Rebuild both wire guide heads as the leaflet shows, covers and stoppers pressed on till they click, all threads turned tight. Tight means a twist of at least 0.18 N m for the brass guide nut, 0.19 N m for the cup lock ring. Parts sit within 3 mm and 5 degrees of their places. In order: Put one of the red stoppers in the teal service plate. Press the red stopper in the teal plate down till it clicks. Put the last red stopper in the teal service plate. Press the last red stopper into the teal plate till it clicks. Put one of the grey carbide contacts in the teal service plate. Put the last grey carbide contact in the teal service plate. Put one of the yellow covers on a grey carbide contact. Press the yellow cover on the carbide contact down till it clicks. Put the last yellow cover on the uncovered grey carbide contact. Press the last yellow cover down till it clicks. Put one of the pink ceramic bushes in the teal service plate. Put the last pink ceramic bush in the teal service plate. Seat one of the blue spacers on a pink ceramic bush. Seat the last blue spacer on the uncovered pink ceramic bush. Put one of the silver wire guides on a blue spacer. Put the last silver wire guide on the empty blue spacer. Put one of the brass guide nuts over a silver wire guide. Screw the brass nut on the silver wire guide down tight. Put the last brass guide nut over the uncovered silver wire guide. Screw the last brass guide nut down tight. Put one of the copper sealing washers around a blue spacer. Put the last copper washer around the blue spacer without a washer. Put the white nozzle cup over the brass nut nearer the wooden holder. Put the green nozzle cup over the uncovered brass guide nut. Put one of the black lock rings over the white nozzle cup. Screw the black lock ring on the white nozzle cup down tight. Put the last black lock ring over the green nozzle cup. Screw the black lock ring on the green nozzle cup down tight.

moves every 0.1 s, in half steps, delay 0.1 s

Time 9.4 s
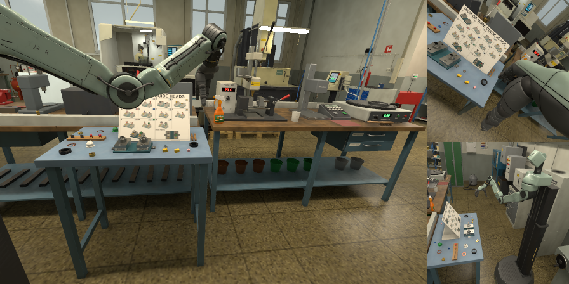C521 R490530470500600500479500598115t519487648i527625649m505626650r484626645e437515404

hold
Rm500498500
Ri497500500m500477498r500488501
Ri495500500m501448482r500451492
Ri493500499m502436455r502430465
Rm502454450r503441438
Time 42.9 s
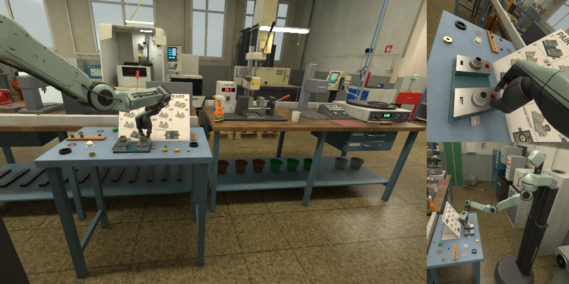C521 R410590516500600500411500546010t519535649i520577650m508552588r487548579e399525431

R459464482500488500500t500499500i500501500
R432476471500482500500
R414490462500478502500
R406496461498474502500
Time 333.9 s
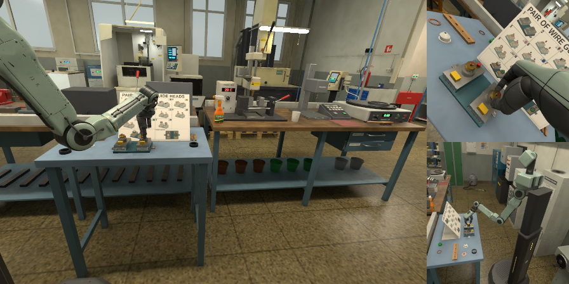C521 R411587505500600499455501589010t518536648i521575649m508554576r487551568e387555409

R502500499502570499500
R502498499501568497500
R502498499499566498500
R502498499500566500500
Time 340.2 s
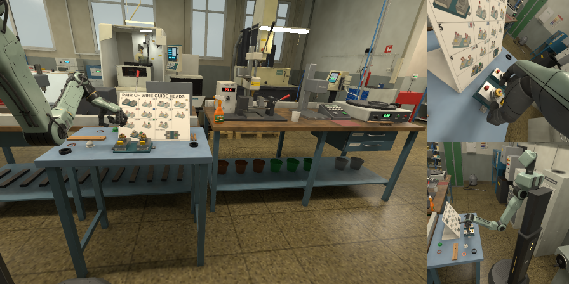C521 R371578504501600500596499527031t522522631i522591633m508553589r487549579e360555414

R400520499499490503500t500501500i500499500m500500501r500500501
R400524499499490503500t501507493i501496498m500500499r500500499
R402526498499490503500t501497495i500505500m500500502r500500502
R402528498501490502500t500497498
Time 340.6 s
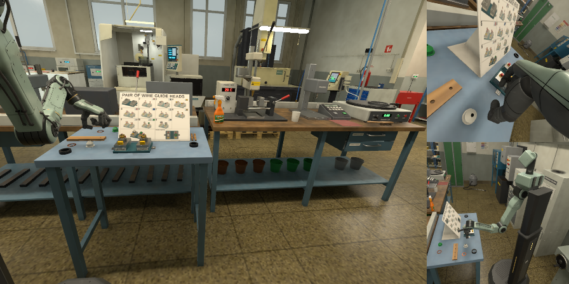C521 R349582504501600500594499534023t522527629i523585630m508553588r487549579e353554414

R402528498500490500500
R402526498498490501500i499502500
R405526498499492503500
R416530498501492502500
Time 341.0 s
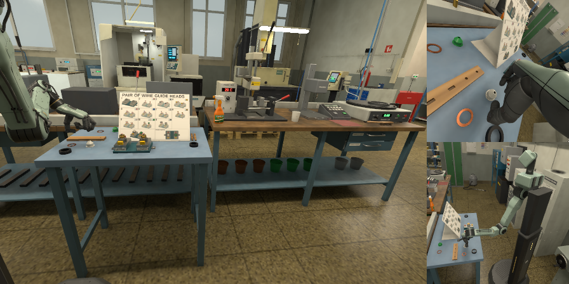C521 R327588503501600500591499541029t522523629i522590630m508553590r487549580e344552415

R432538497501492502500
R455544500
R474548500499498503500
R488540500
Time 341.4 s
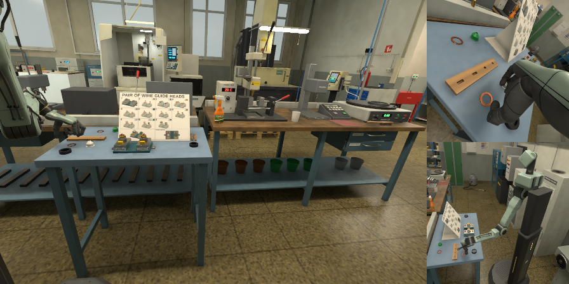C521 R314596503501600500590499544030t522523629i522590630m508553590r487549580e338549416

R497526499
hold
R502502499
hold
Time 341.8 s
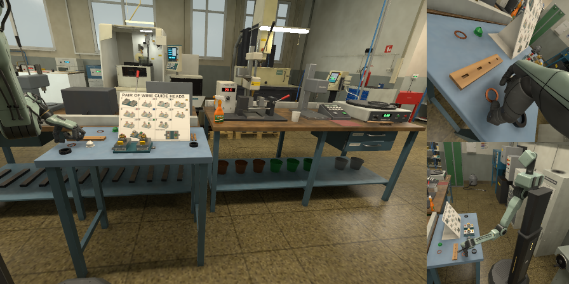C521 R312602503500600500590500544030t522523629i522590630m508553590r487549580e338549416

hold
hold
R500506500
R498512501
R496518505
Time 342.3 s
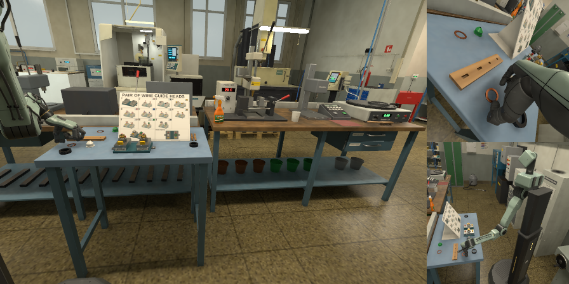C521 R313603503500600500590500544030t522523629i522590630m508553590r487549580e338549416

R497522507
R498518504
R499510503
R500504500
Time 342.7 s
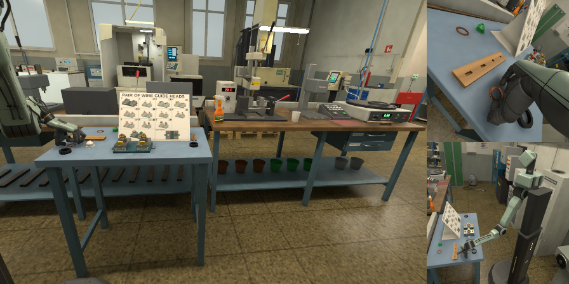C521 R312607504500600500590500544030t522523629i522590630m508553590r487549580e337549417

hold
Rt500501500i500498501
Rt500505500i500495501
hold
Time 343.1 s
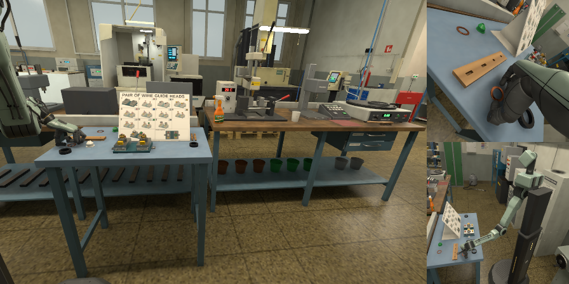C521 R312608504500600500590500545029t522523629i522589630m508553590r487549580e337549417

Rt500504500i500495500
Rt500503500i500495500
Rt500503500i500495500
Ri501495500
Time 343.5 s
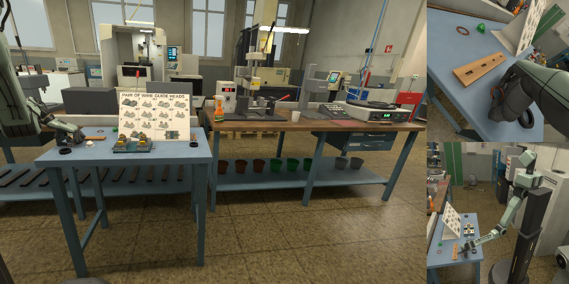C521 R312608504500600500590500544020t522529629i523583630m508553590r487549580e337549417

Rt500499500i500499500
Rt501501499i501497499m500500498r500500498
Rt501502499m500499496r500500496
Rt501504499i501496499
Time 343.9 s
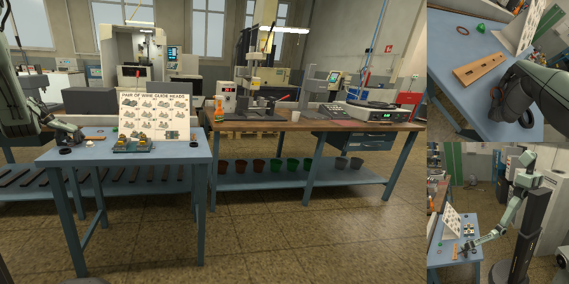C521 R312608504500600500590500544020t522528629i523582630m508553589r487549579e337549417

Rm500500496r500500496
Rm500500496r500500497
Rm500500496r500500497
Rm500500496r500501497
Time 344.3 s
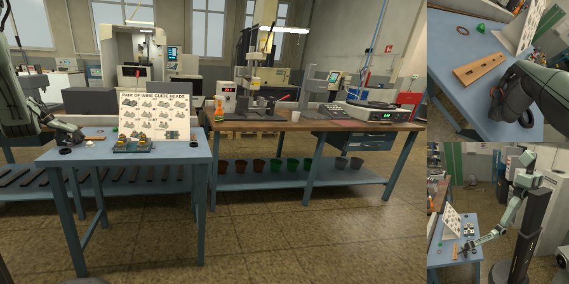C521 R312608504500600500590500545019t523529629i523582631m508552583r487549574e337549417

hold
R500496500m500501497r500501497
R500492500
R500488500
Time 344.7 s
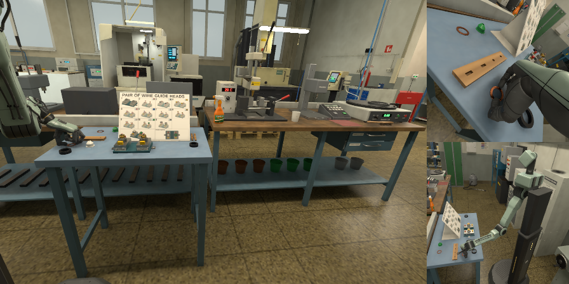C521 R312607504500600500590500544020t523529629i523582631m508553579r487550570e337549417

R500486500
R500486500
R500488500
hold
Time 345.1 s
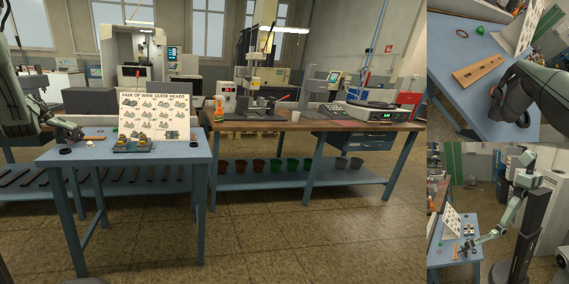C521 R312604504500600500590500545020t523529629i523582631m508553578r487550570e337549417

hold
hold
R500490500
R501480502
R506464501
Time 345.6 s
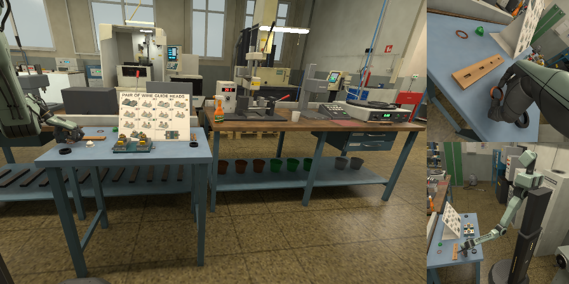C521 R312604504500600500590500545020t523529629i523582631m508553578r487550570e337549417

R513450499500498500500
R529440498
R546438498500498500500
R550448497500496500500
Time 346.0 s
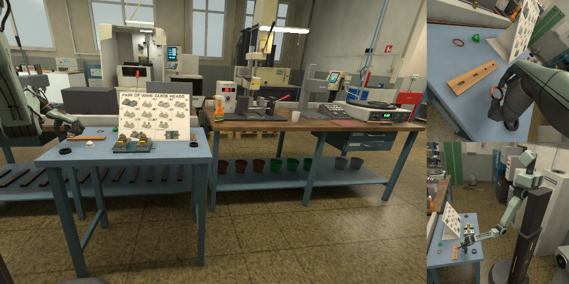C521 R315593504500600500589500545020t523529629i523582631m508553578r487550570e339549417

R546462498
R532474499499498498500
R518484498
R509494499
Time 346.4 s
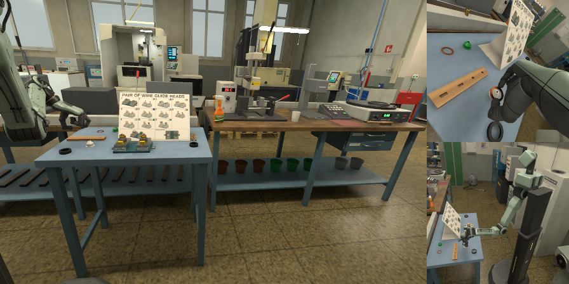C521 R325583504499600500588500547020t523529629i523582631m508553578r487550570e343551415

hold
R500500500
hold
R500500500
R500510500e500510500
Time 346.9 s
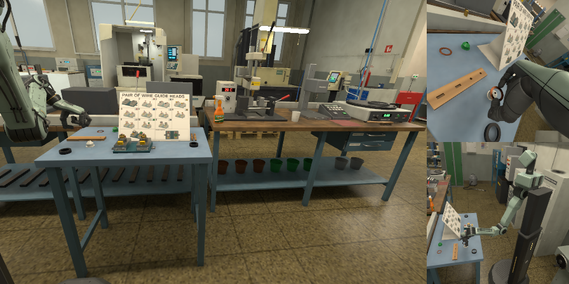C521 R326583503500600500588500548020t523529629i523582631m508553578r487550570e343551415

R500526500e500528500
R502540499e500540500
R500544500e502542499
R500540500e500540500
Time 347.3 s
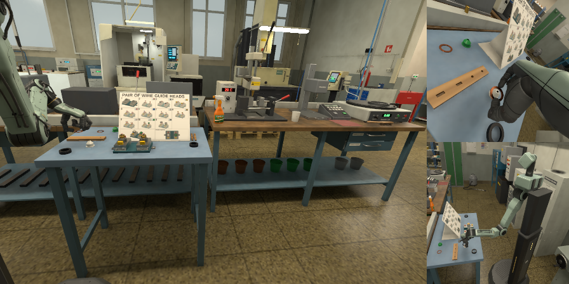C521 R326588503500600500588500548020t523529629i523582631m508553578r487550570e343557415

R500528500e498534501
R500512500
hold
hold
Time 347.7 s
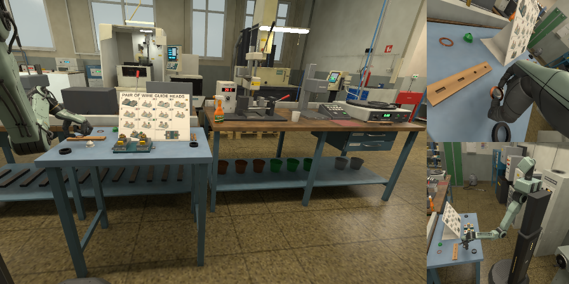C521 R326594504500600500588500548020t523529629i523582631m508553578r487550570e343563415

hold
hold
R511496498
R522492498
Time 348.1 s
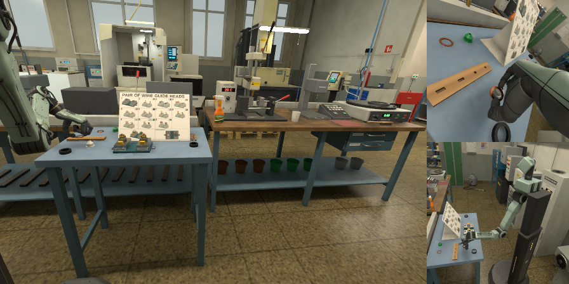C521 R326594504500600500588500548020t523529629i523582631m508553578r487550570e343563415

R541486498500498500500
R562478497500496500500
R581472497500494500500
R591470495500494500500
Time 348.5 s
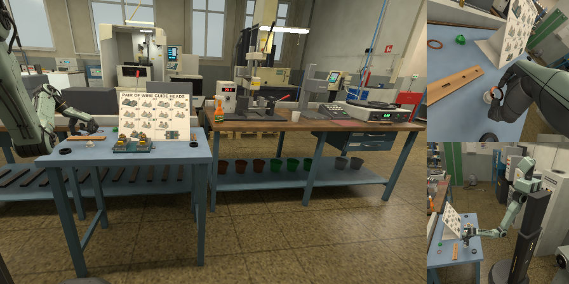C521 R337590503500600500587500549020t523529629i523582631m508553578r487550570e348565413

R596468495500494500500
R598468495499494498500
R598470495501494497500
R597472496502494499500
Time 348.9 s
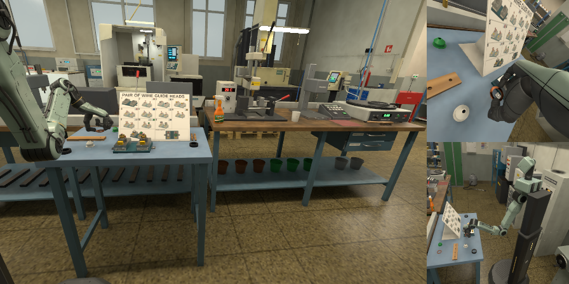C521 R358583502500600500584501554020t523529629i523582631m508553578r487550570e356567410

R598484495500496500500
R594498496499496498500
R576516497501496497500
R554526497
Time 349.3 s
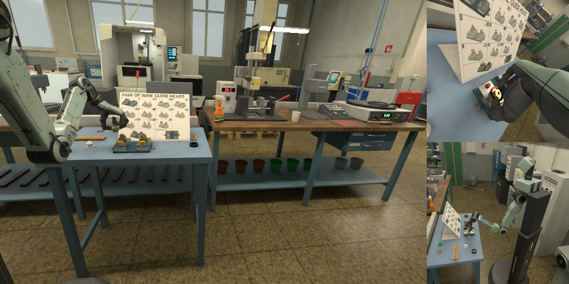C521 R377581501499600499582501557020t523529629i523582631m508553578r487550570e364569408

R527530498501498497500
R507524500
R500514500
hold
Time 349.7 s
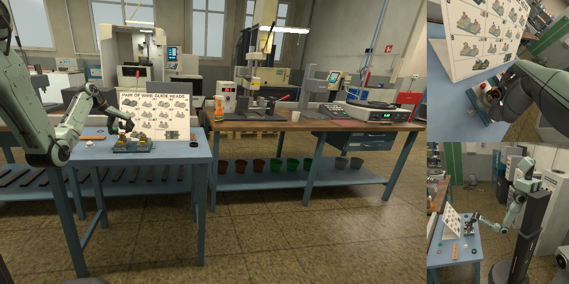C521 R385586501500600500581500558020t523529629i523582631m508553578r487550570e366570404

hold
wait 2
R499500498
R498502497
hold
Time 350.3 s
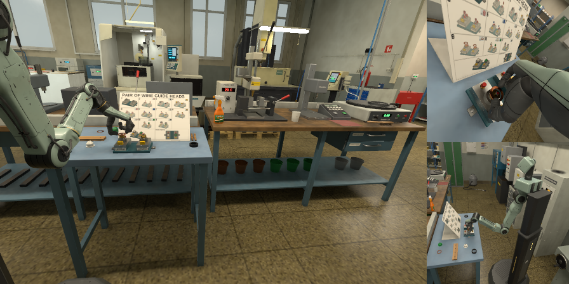C521 R385587501501600500581500558020t523529629i523582631m508553578r487550570e366570404

hold
R500502500
R502506499
R502512499t499503498i500495498m500500499r500501499
R500518500
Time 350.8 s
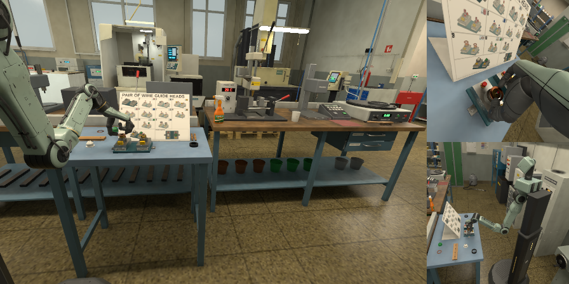C521 R385588500501600500581500558020t523529629i523582631m508553578r487550570e366570403

R500520500
R500518500501500502500
hold
R499504498
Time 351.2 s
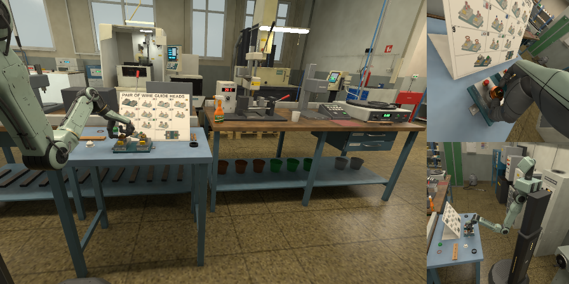C521 R385592501500600500581500558020t522529629i523582631m508553577r487551569e366571401

hold
hold
hold
Rt500501499i501497499
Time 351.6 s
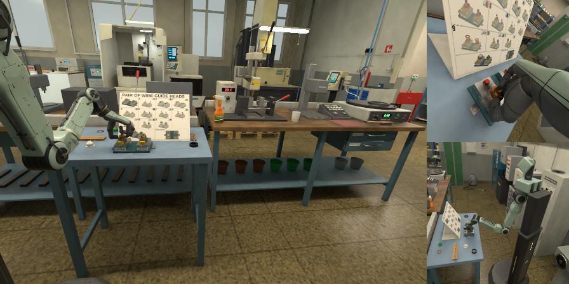C521 R385592500500600500581500558019t522529629i523583631m508553577r487551569e366571401

Rt500499500i500499500
Ri500501500
R500500500
Rt500498500i500502500
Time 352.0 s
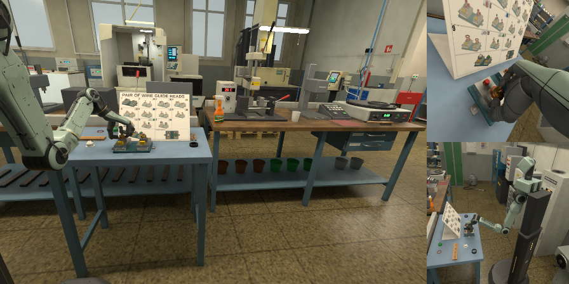C521 R384592500500600500581500558020t522529629i523583631m508553577r487551569e366571401

Rt500497500i499504500m500499504r500499503
Rt499494501i499506500m500500507r500499506
Rt500495500m500499508r500498508
Rt500497500m500500507r500499506
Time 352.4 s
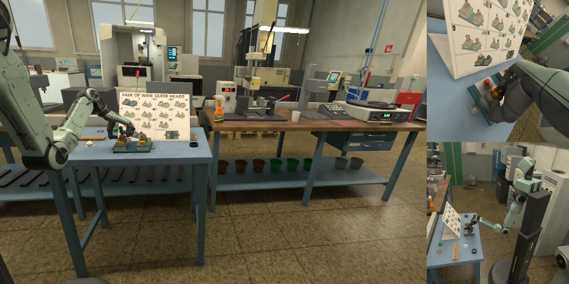C521 R384592500500600500581500558025t522525629i522587631m508552581r487550572e366571401

Ri500501499m500500505r500499505
hold
hold
R500490500
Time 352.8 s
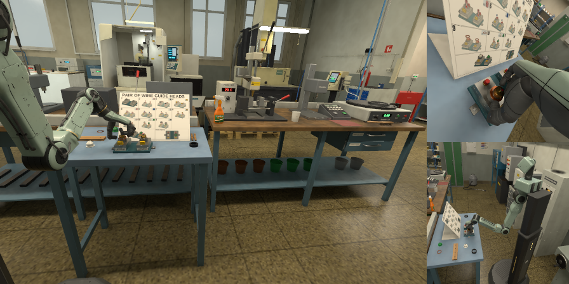C521 R384592500500600500581500558030t522522629i522590630m508552589r487548579e366571401

R500476500
R495454503
R485440510500498500500m500500501
R463446523501492502500
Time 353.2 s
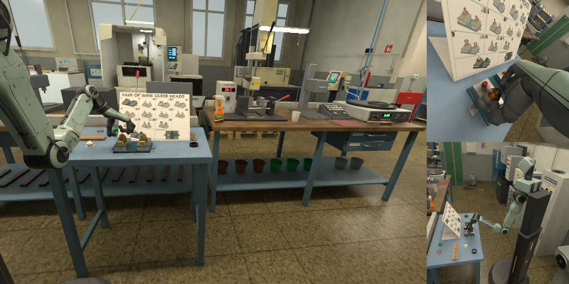C521 R384587501500600501581500558030t522522629i522590630m508552589r487548579e366570403

R441462537501490502500
R423484546501488502500
R412500552504486502500
R412512555505486504500
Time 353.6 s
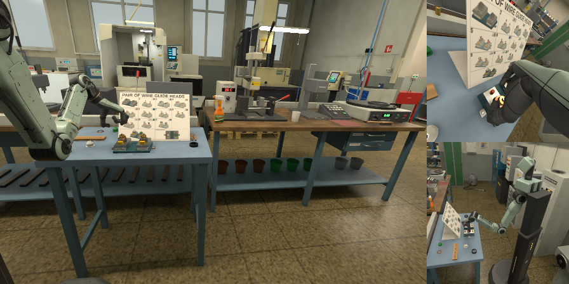C521 R374578507499600502578500563030t522522629i522590630m508552590r487548579e362567413

R414518556503484505500
R417522559503482505500
R418522565505482504500
R424522571504480502500
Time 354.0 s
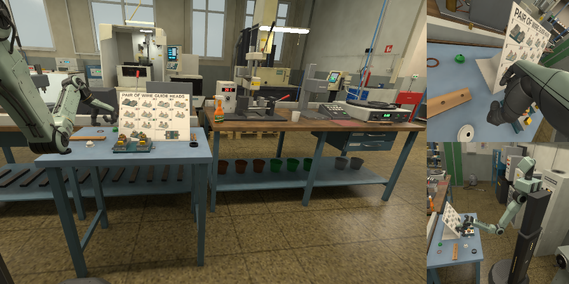C521 R353582521496600503569500573030t522522629i522590630m508552590r487548579e356564420

R429520575501478502500
R435520581500476500500
R442518585501476497500
R449518584501476497500
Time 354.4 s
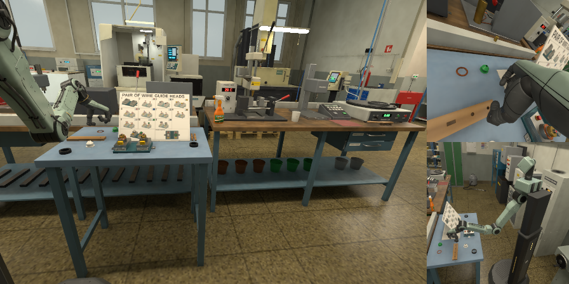C521 R337586537496600502556501583030t522522629i522590630m508552590r487548579e350556431

R454516581501476497500
R461518574501478497500
R466522563502480499500
R472530553502484499500
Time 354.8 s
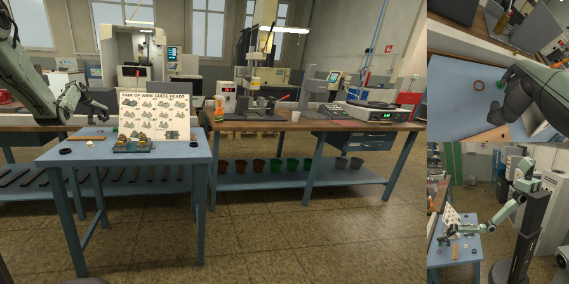C521 R326591555499600499541501591030t522522629i522590630m508552590r487548579e345544444

R480542540502488499500
R489546524
R496538509503498501500
R499524503
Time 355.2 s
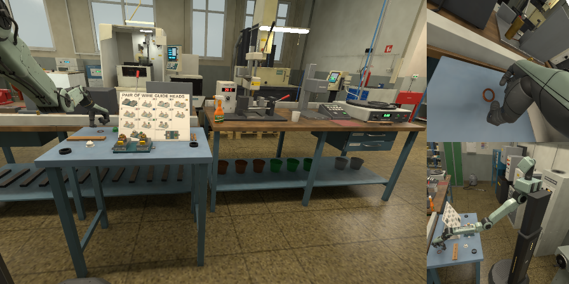C521 R321599564501600499532501595030t522522629i522590630m508552590r487548579e342535453

R503512501
hold
hold
hold
